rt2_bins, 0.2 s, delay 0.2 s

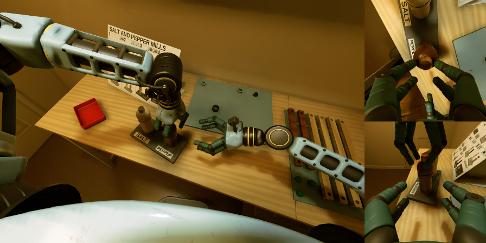R 360 -29 158, 12 92 -38, 99 -13 0, 66, tips 19 -41 131, 19 41 131, -19 41 131, -19 -41 131. L 364 74 181, 0 1 -100, 84 -54 0, 31, tips 18 24 131, 19 -24 131, -19 -23 131, -19 23 131. Base. Camera 122 8 608, 53 7 -84, 13 -99 0

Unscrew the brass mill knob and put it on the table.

0 128 128 128 128 128 128 104 128 128 128 128 128 128 128 128 128 128 128 128 126 134 128 128 128 41 184 128 128 128 128 128 128 128 128 128 128 128 128 128 128 128
